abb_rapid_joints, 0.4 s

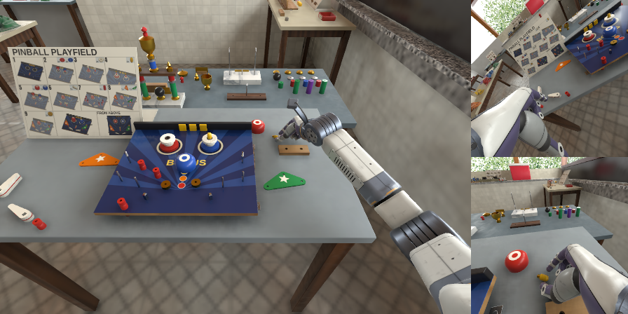R joints 36 37 -27 82 31 -53 72, 720 -312 819, 39 48 -79, 78 -63 0, 13, tips 15 27 124, 15 67 126, 6 44 74, -10 40 66, -21 39 59. L joints -26 67 59 128 82 -91 13, 377 442 1006, 0 0 -100, -99 10 0, 72, tips 15 13 123, 15 -106 124, 6 -43 75, -10 -40 66, -22 -39 59. Torso joints 618. Base. Head -13 44. Camera 130 -18 1334, 70 -16 -70, -22 -98 0
T_ROB_R: MoveAbsJ [36.5,37.1,-26.9,82.0,30.6,-53.4,71.7], vmax, fine, tool0;
T_ROB_R: g_MoveTo 13.2;
T_ROB_R: Set_thumb [15.1,27.5,124.4];
T_ROB_R: Set_index [15.4,67.4,125.9];
T_ROB_R: Set_middle [6.1,44.0,74.1];
T_ROB_R: Set_ring [-9.8,40.2,65.8];
T_ROB_R: Set_little [-21.4,38.9,59.5];
T_ROB_L: MoveAbsJ [-25.9,67.4,58.8,127.6,81.8,-90.6,13.0], vmax, fine, tool0;
T_ROB_L: g_MoveTo 72.4;
T_ROB_L: Set_thumb [15.0,12.8,122.8];
T_ROB_L: Set_index [15.1,-105.6,123.7];
T_ROB_L: Set_middle [6.0,-43.5,74.8];
T_ROB_L: Set_ring [-10.1,-39.9,66.1];
T_ROB_L: Set_little [-21.5,-39.1,59.4];
Set_torso [618.3];
Set_base [0.0,0.0,0.0];
Set_head [-12.7,44.0];

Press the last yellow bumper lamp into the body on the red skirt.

T_ROB_R: MoveAbsJ [36.7,35.9,-27.3,80.4,29.7,-52.5,71.8], vmax, fine, tool0;
T_ROB_R: g_MoveTo 11.7;
T_ROB_R: Set_thumb [14.9,30.1,124.4];
T_ROB_R: Set_index [15.3,65.1,125.9];
T_ROB_R: Set_middle [5.8,43.9,74.2];
T_ROB_R: Set_ring [-9.9,40.1,65.8];
T_ROB_R: Set_little [-21.5,39.5,59.2];
T_ROB_L: MoveAbsJ [-25.9,67.4,58.7,127.5,81.8,-90.5,13.0], vmax, fine, tool0;
T_ROB_L: g_MoveTo 71.6;
T_ROB_L: Set_thumb [14.9,12.8,122.9];
T_ROB_L: Set_index [15.0,-105.8,123.7];
T_ROB_L: Set_middle [6.0,-43.3,75.0];
T_ROB_L: Set_ring [-10.1,-40.0,66.1];
T_ROB_L: Set_little [-20.5,-38.6,59.7];
Set_base [0.0,0.2,0.0];
